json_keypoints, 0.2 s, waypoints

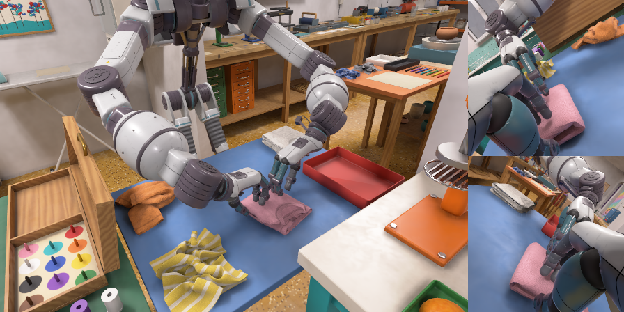R 790 -251 46, -5 30 -95, -13 95 30, 31, tips 21 33 153, 30 84 155, 6 84 155. L 779 -123 43, 4 -28 -96, -14 95 -29, 35, tips 21 -30 154, 30 -86 155, 6 -86 155. Base. Camera 1302 -621 585, -73 46 -51, 55 83 -5
{"right": {"points": [795.8, -286.7, 160.4, 793.5, -275.1, 38.3, 787.1, -227.2, 53.5], "thumb": [21.2, 32.6, 153.5], "index": [29.6, 83.7, 154.7], "middle": [6.0, 83.7, 154.6]}, "left": {"points": [774.8, -89.0, 158.3, 775.2, -96.8, 35.4, 782.9, -149.2, 51.2], "thumb": [21.1, -30.4, 153.5], "index": [29.8, -86.0, 154.7], "middle": [5.7, -86.1, 154.6]}, "base": [0.0, 0.0, 0.000]}

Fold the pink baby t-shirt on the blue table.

{"right": {"points": [795.8, -288.2, 156.4, 793.6, -276.7, 34.3, 787.1, -228.6, 49.5], "thumb": [21.3, 32.5, 152.9], "index": [29.6, 82.9, 154.2], "middle": [6.0, 83.1, 154.1]}, "left": {"points": [774.8, -87.5, 154.2, 775.1, -95.4, 31.4, 782.8, -147.7, 47.1], "thumb": [20.9, -30.1, 153.5], "index": [29.8, -86.1, 154.7], "middle": [5.8, -86.0, 154.4]}}
